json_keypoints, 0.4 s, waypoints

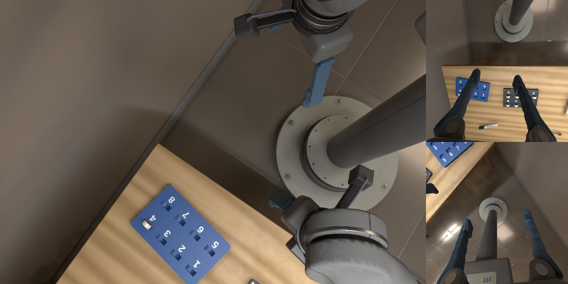R 391 -141 304, 0 0 -100, 0 -100 0, 124. L 475 93 214, -6 -11 -99, -37 92 -8, 82. Camera 604 33 890, -7 -17 -98, -92 40 0
{"right": {"points": [391.1, -140.9, 423.9, 391.3, -68.8, 304.0, 390.9, -212.8, 303.8]}, "left": {"points": [482.2, 106.3, 333.0, 456.0, 140.1, 209.9, 494.2, 46.0, 218.0]}}

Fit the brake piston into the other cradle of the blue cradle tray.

{"right": {"points": [391.3, -141.1, 423.9, 391.3, -68.9, 304.1, 391.0, -212.9, 303.7]}, "left": {"points": [561.3, 89.9, 307.0, 526.0, 89.7, 185.2, 583.9, 32.8, 196.1]}}
